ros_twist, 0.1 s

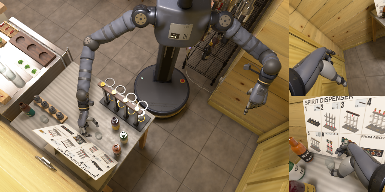R 626 -469 80, 36 57 -74, 84 -54 0, 56, tips 15 11 124, 24 82 125, 6 82 125, -10 40 66, -21 39 60. L 520 340 382, 0 0 -100, -97 26 0, 72, tips 15 12 123, 15 -106 124, 6 -44 74, -10 -40 66, -21 -39 60. Base. Camera 1017 -204 1463, -42 2 -91, -5 100 4

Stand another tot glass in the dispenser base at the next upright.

right_twist: {linear: {x: 0.044, y: 0.072, z: -0.083}, angular: {x: 0.00, y: 0.00, z: 0.00}}
right_gripper: {position: 0.056}
right_thumb: {thumb_x: 0.000, thumb_y: 0.000, thumb_z: 0.000}
right_index: {index_x: 0.000, index_y: 0.000, index_z: 0.000}
right_middle: {middle_x: 0.000, middle_y: 0.000, middle_z: 0.000}
right_ring: {ring_x: 0.000, ring_y: 0.000, ring_z: 0.000}
right_little: {little_x: 0.000, little_y: 0.000, little_z: 0.000}
left_twist: {linear: {x: 0.000, y: 0.000, z: 0.000}, angular: {x: 0.00, y: 0.00, z: 0.00}}
left_gripper: {position: 0.072}
left_thumb: {thumb_x: 0.000, thumb_y: 0.000, thumb_z: 0.000}
left_index: {index_x: 0.000, index_y: 0.000, index_z: 0.000}
left_middle: {middle_x: 0.000, middle_y: 0.000, middle_z: 0.000}
left_ring: {ring_x: 0.000, ring_y: 0.000, ring_z: 0.000}
left_little: {little_x: 0.000, little_y: 0.000, little_z: 0.000}
cmd_vel: {linear: {x: 0.000, y: 0.000}, angular: {z: 0.00}}
